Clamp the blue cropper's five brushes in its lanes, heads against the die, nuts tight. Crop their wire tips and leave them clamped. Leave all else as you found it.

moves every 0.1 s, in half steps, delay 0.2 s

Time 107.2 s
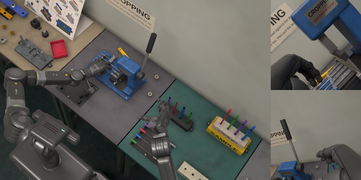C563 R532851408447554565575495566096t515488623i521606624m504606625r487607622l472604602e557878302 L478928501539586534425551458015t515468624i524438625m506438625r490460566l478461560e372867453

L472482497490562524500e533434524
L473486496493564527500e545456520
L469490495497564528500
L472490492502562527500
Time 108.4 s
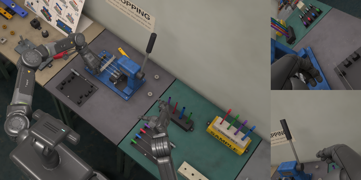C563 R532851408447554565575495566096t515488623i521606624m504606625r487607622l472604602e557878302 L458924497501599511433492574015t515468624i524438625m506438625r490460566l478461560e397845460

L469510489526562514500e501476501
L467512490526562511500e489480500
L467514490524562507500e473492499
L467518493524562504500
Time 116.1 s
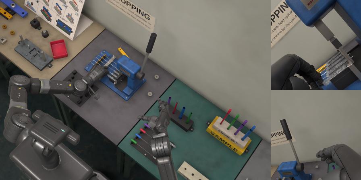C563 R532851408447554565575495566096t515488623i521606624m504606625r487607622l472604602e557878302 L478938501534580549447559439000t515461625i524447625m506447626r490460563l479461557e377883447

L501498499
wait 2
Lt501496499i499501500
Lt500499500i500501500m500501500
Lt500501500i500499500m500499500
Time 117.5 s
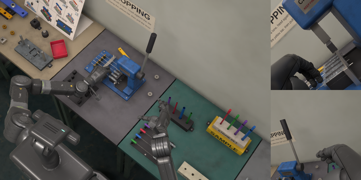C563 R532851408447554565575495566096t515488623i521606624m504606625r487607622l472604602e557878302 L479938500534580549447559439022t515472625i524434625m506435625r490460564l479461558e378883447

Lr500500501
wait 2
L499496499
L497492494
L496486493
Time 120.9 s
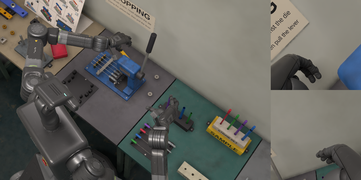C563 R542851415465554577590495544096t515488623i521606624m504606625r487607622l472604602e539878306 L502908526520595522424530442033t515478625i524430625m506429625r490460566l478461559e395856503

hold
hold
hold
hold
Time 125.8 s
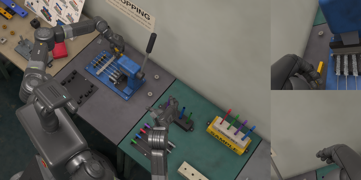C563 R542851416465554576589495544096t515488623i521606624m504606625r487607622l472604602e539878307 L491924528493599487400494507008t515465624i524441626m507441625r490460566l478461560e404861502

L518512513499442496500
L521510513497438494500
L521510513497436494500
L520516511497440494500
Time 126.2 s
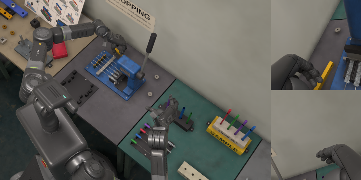C563 R542851416465554576589495544096t515488623i521606624m504606625r487607622l472604602e539878307 L495927530501599485404496471013t515467624i524439626m507439625r490460566l478461560e402861502

L518530510497448494500e517504500
L513542507497460497500
L506546503499478499500
L500544500
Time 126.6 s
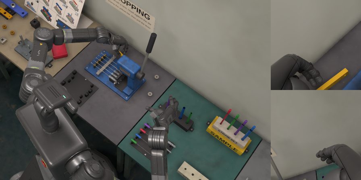C563 R542851416465554576589495544096t515488623i521606624m504606625r487607622l472604602e539878307 L500932533510598485423498437013t515467624i524439626m507439625r490460566l478461560e404862502

L499532499
L499516499
L499506499
hold
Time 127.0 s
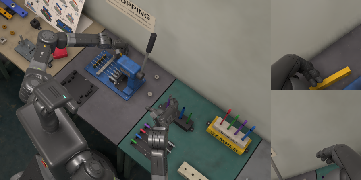C563 R542851416465554576589495544096t515488623i521606624m504606625r487607622l472604602e539878307 L500941533512598485427498432013t515467624i524439626m506439625r490460566l478461560e406866501

hold
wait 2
L499502499t500504500i500496500m500493502
L500502500t500509500i500491500m500486502
L503502503m499484502
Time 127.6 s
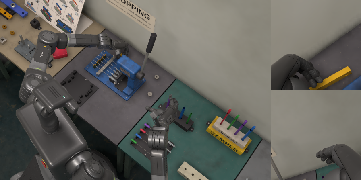C563 R542851416465554576589495544096t515488623i521606624m504606625r487607622l472604602e539878307 L501941533512598485427499432013t515468624i524439626m506441624r490460566l478461560e407866501

L506502506m499485502
L509502506m500489502
L509504508
L510504510
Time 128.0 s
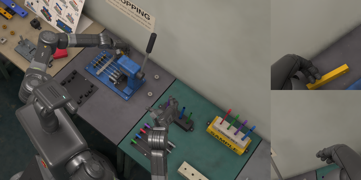C563 R542851416465554576589495544096t515488623i521606624m504606625r487607622l472604602e539878307 L502941534512598485427499432032t515476624i524430626m506429624r490460566l478461560e408866501

L510504510m500496502
L510502510503500500500m500497502
L509500508508498500500
Lm500498502
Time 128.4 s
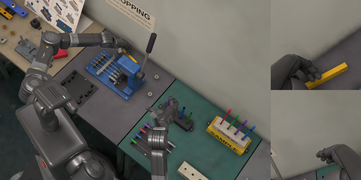C563 R542851416465554576589495544096t515488623i521606624m504606625r487607622l472604602e539878307 L504941537512598485427499432033t515476624i524430626m506427625r490460566l478461560e411867501

Lm500500501
Lm500501501
Lm500502501
L497500497t500497500i500504500m500503500
L497496497t500495500i500506500m500507499
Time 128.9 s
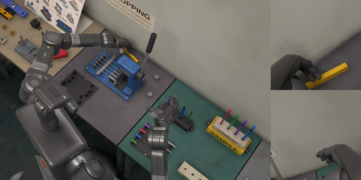C563 R542851416465554576589495544096t515488623i521606624m504606625r487607622l472604602e539878307 L505940538513599489427502431033t515477624i524430626m506427626r490460566l478461560e412867501

L499492499499502501500t500495500i500506500m500508499
L503490503494506506500t500495500i500506500m500507499
L507492504492508511500t500496500m500506500
L510494504489510514500t500500499i500502500m500501500
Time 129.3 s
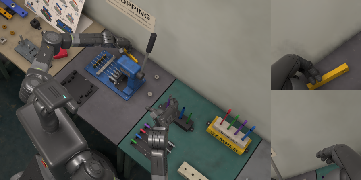C563 R542851416465554576589495544096t515488623i521606624m504606625r487607622l472604602e539878307 L505940538511599487426499433020t515471624i524437626m506435626r490460566l478461560e413866501

L507496504489508514500t501494499i500504499m500504499r500500499l500500499
L504498501t500498500i500500499m500502500r500500501
Lt500496499i500502499m500503499r500499500
L499498499500500500500t501490497i499505499m500506498r500499498l501500498
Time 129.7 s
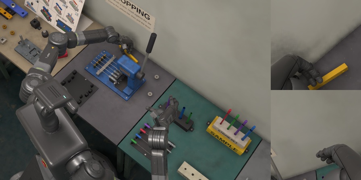C563 R542851416465554576589495544096t515488623i521606624m504606625r487607622l472604602e539878307 L507940539501598480423488437011t515467624i524441625m506439625r490460566l478461559e420866499

Lt500501501i500499501m500499500r500499500l501500501
Lm500498501r500500501
Lt499506502l500500501
hold
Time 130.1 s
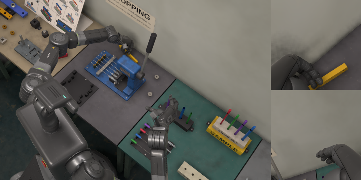C563 R542851416465554576589495544096t515488623i521606624m504606625r487607622l472604602e539878307 L507940539501598480423488437010t515465624i523441625m506440625r490459566l479461559e420866499

L497500497
L496502496501498501500
L496506496
L497506497501498499500
L494508494506498491500
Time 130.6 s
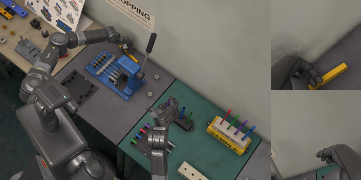C563 R542851416465554576589495544096t515488623i521606624m504606625r487607622l472604602e539878307 L506940538500598481424488436013t515467625i524440626m506440625r490459566l479461559e420866499

L489508492511496486500m500498501
L482510487515496482500e452498509
L480512486517496480500m500497502
L482512485517496480500i500499500
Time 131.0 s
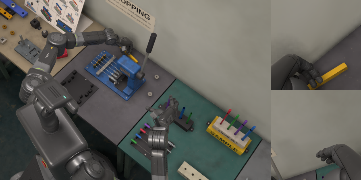C563 R542851416465554576589495544096t515488623i521606624m504606625r487607622l472604602e539878307 L506941538508599486425497434012t515467624i524440626m506441624r490459566l479461559e413866500

L483512483513496482500m501496502
L484510485508496486500
L489502489507498490500m500500499
L493498493
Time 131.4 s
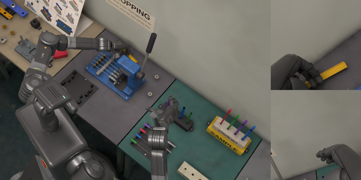C563 R542851416465554576589495544096t515488623i521606624m504606625r487607622l472604602e539878307 L503943535522597497427515433014t515467625i524439626m507438626r490459566l479461559e404870500

hold
Lm500501500
hold
L500496497t500503500i500497500m500498500
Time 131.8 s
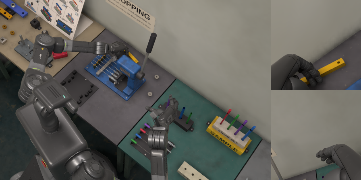C563 R542851416465554576589495544096t515488623i521606624m504606625r487607622l472604602e539878307 L502943534525597500428519433013t515467625i524439626m506439625r490459566l479461559e402871499

L500490497497500503500t500508500i500492500m500492500
L501484501496502504500t500513500i500487500m500486500
L507482507493502507500t500513500i500487500m500487500
L513484510492504511500i500492500
L518488513493504513500
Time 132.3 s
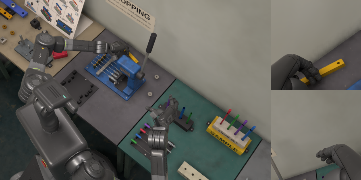C563 R542851416465554576589495544096t515488623i521606624m504606625r487607622l472604602e539878307 L502942535523597497427515433033t515477625i524429626m506429625r490459566l479461559e404868500

L520492517494504514500e545480503
L518496518499504516500e550484501
L514498517503502514500
L510502510506502511500
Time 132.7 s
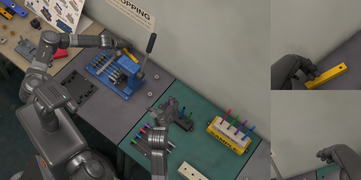C563 R542851416465554576589495544096t515488623i521606624m504606625r487607622l472604602e539878307 L506940538513599492425505435045t515483625i524423626m506423625r490459566l479461559e413864501

L507502507509502508500
L506504503
L503506500503500503500
L500504500501500501500
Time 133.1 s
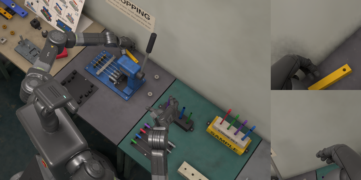C563 R542851416465554576589495544096t515488623i521606624m504606625r487607622l472604602e539878307 L508941540505600496423502436045t515483625i524423626m506423625r490459566l479461559e418864500

L499500499
hold
hold
L499506499
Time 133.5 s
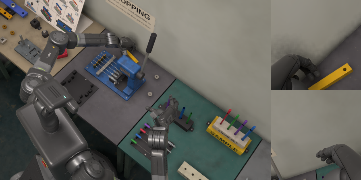C563 R542851416465554576589495544096t515488623i521606624m504606625r487607622l472604602e539878307 L508942540505600497423502436045t515483625i524423626m506423625r490459566l479461559e419865500

L499514499
L499514499
L499508499
L499502499
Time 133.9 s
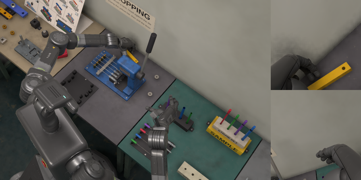C563 R542851416465554576589495544096t515488623i521606624m504606625r487607622l472604602e539878307 L508944540505600497423502436045t515483625i524423626m506423625r490459566l479461559e420866500

hold
hold
Lt500493500i500506500m500505500
hold
Li500506500m500505500
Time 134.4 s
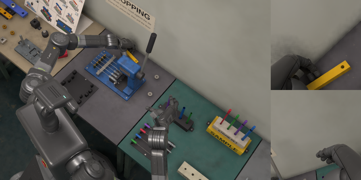C563 R542851416465554576589495544096t515488623i521606624m504606625r487607622l472604602e539878307 L508945540505600497423502436044t515483625i524424626m506423625r490459566l479461559e420866500

Lt500495500i500506500m500505500
Lt500496500i500506500m500505500
Lt500495500i500506500m500505500
Lt500495500i500506500m500505500
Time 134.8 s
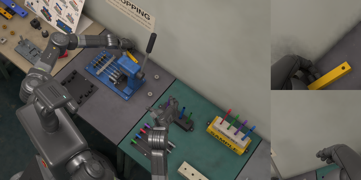C563 R542851416465554576589495544096t515488623i521606624m504606625r487607622l472604602e539878307 L508945540505600497423502436029t515475625i524432626m506431625r490459566l479461559e420866500

Lt500495500i500506500m500505500
Lt500495500i500507500m500505500
Lt500495500i500507500m500505500
Lt500500499i500501499m500505500
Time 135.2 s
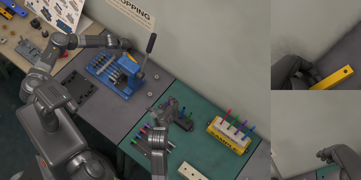C563 R542851416465554576589495544096t515488623i521606624m504606625r487607622l472604602e539878307 L508945540505600497423502436017t515470625i524439626m506437625r490459566l479461559e420866500

Lt500496499i499504499m500501500
Lt501487496i498508497m500503498r500500498l500500499
Lt502478493i498511496m499506496r500500497l500500497
Lt503474491i498514495m499510495
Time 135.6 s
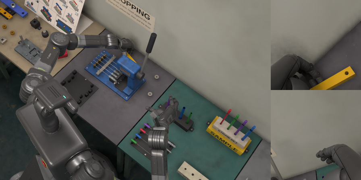C563 R542851416465554576589495544096t515488623i521606624m504606625r487607622l472604602e539878307 L508945540505600497423502436015t515470625i524441626m506440626r490459566l479461559e420866500

L499496499r500500497l501499497
L499494499r500500497
L499488499l501499498
L497484500r500500497l500500498
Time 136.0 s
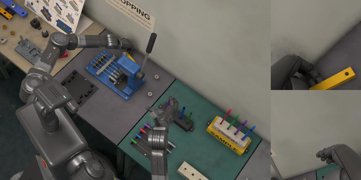C563 R542851416465554576589495544096t515488623i521606624m504606625r487607622l472604602e539878307 L508945540505600497423502436012t514468625i525442626m506440625r490459562l479460556e420866500

L494482500
L493482501r500499497l500500498
L494486500
hold
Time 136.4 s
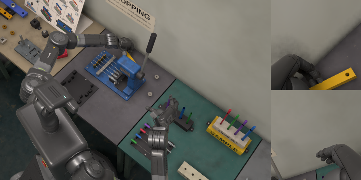C563 R542851416465554576589495544096t515488623i521606624m504606625r487607622l472604602e539878307 L507943540505600497423502436012t514468625i525442626m506440625r490459559l479460554e418865500

Lt504475491r499499498l500499498
hold
L501494499
L499484499
L496474496500504500500
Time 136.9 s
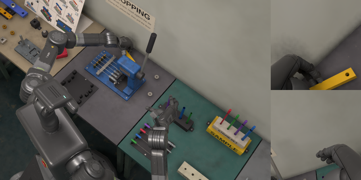C563 R542851416465554576589495544096t515488623i521606624m504606625r487607622l472604602e539878307 L507942541505600497423502436012t514468625i525442626m506440625r490458556l478459551e418864500

L486464489500520500500
L474460480499536499500
L464454473497550497500
L459452468496558499500
